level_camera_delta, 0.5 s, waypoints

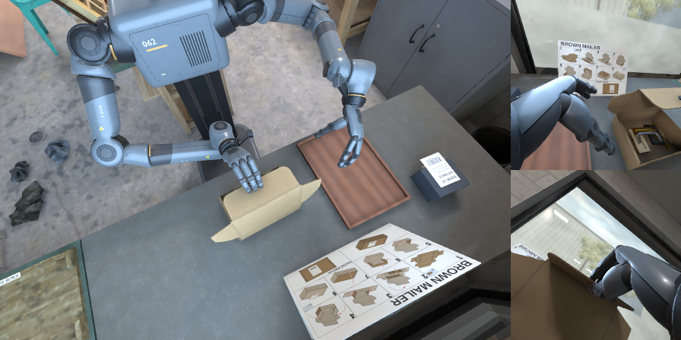R -40 647 224, 44 38 -81, 18 -93 -33, 0, tips 16 37 123, 24 53 124, 6 53 124, -13 52 121. L 183 660 337, -60 71 -38, -53 0 85, 96, tips 17 13 122, 29 -106 123, 6 -107 125, -18 -107 121. Base. Camera 1690, -6 92 38, 100 7 0

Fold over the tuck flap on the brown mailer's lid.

R501520501504501502511t501493499i501511501m500511501r499512500 L501500500t500500501i500500500m500500499r500500500 B500500500
